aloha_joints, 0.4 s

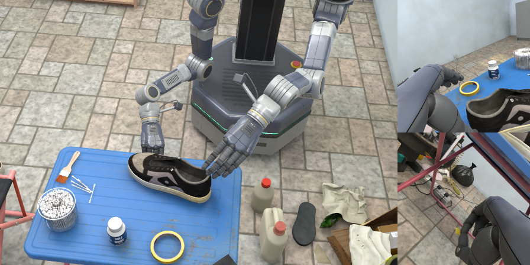R joints 54 6 -21 95 51 -59 -61, 509 -329 275, 42 6 -90, 87 26 42, 0, tips 17 38 106, 19 50 107, 6 44 67, -10 41 61, -21 40 55. L joints -17 76 -14 46 30 -57 14, 705 -148 595, 18 -54 -82, -88 29 -38, 96, tips 15 12 123, 21 -104 125, 4 -106 126, -12 -107 122, -28 -104 102. Torso joints 23. Camera 1400 -169 1518, -64 -2 -77, -7 100 3
[-0.294, 1.319, -0.244, 0.802, 0.526, -0.988, 0.243, 1.00, 0.015, 0.012, 0.123, 0.021, -0.104, 0.125, 0.004, -0.106, 0.126, -0.012, -0.107, 0.122, -0.028, -0.104, 0.102, 0.951, 0.104, -0.361, 1.652, 0.889, -1.029, -1.058, 0.00, 0.017, 0.038, 0.106, 0.019, 0.050, 0.107, 0.006, 0.044, 0.067, -0.010, 0.041, 0.061, -0.021, 0.040, 0.055, 0.023]

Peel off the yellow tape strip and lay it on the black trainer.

[-0.296, 1.311, -0.244, 0.796, 0.526, -0.975, 0.238, 1.00, 0.015, 0.012, 0.123, 0.021, -0.105, 0.125, 0.004, -0.106, 0.126, -0.012, -0.107, 0.122, -0.027, -0.104, 0.102, 0.960, 0.127, -0.322, 1.806, 0.878, -1.105, -0.879, 0.00, 0.018, 0.040, 0.105, 0.019, 0.047, 0.106, 0.006, 0.044, 0.068, -0.010, 0.041, 0.061, -0.021, 0.040, 0.055, 0.023]
